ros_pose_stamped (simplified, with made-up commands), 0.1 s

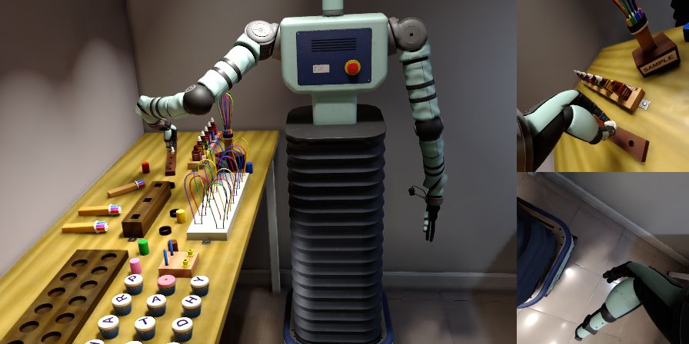R 54 -335 555, -67 24 -70, 64 -27 -71, 81, tips 13 -10 103, 18 89 104, 3 90 105. L 55 590 916, 0 0 -100, -95 32 0, 1, tips 13 -29 104, 13 -48 105, 6 -36 57. Base. Camera -1852 30 1588, 92 12 -37, 10 -99 -6
right_pose: {position: {x: 0.0545, y: -0.3347, z: 0.5550}, orientation: {x: -0.765, y: -0.514, z: 0.229, w: 0.313}}
right_gripper: {position: 0.0806}
right_thumb: {thumb_x: 0.0126, thumb_y: -0.0104, thumb_z: 0.1033}
right_index: {index_x: 0.0178, index_y: 0.0890, index_z: 0.1043}
right_middle: {middle_x: 0.0034, middle_y: 0.0897, middle_z: 0.1053}
left_pose: {position: {x: 0.0545, y: 0.5896, z: 0.9164}, orientation: {x: -0.584, y: 0.812, z: 0.000, w: 0.002}}
left_gripper: {position: 0.0010}
left_thumb: {thumb_x: 0.0125, thumb_y: -0.0287, thumb_z: 0.1041}
left_index: {index_x: 0.0133, index_y: -0.0482, index_z: 0.1055}
left_middle: {middle_x: 0.0056, middle_y: -0.0365, middle_z: 0.0570}
base: {forward: 0.0000, left: 0.0000, turn_left: 0.000}

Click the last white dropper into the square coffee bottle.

right_pose: {position: {x: 0.0546, y: -0.3349, z: 0.5548}, orientation: {x: -0.765, y: -0.515, z: 0.228, w: 0.314}}
right_thumb: {thumb_x: 0.0126, thumb_y: -0.0103, thumb_z: 0.1033}
right_middle: {middle_x: 0.0034, middle_y: 0.0896, middle_z: 0.1053}
left_pose: {position: {x: 0.0769, y: 0.5599, z: 0.9405}, orientation: {x: -0.589, y: 0.808, z: -0.001, w: 0.002}}
left_gripper: {position: 0.0000}
left_thumb: {thumb_x: 0.0136, thumb_y: -0.0402, thumb_z: 0.1002}
left_index: {index_x: 0.0153, index_y: -0.0362, index_z: 0.1008}
left_middle: {middle_x: 0.0056, middle_y: -0.0364, middle_z: 0.0558}
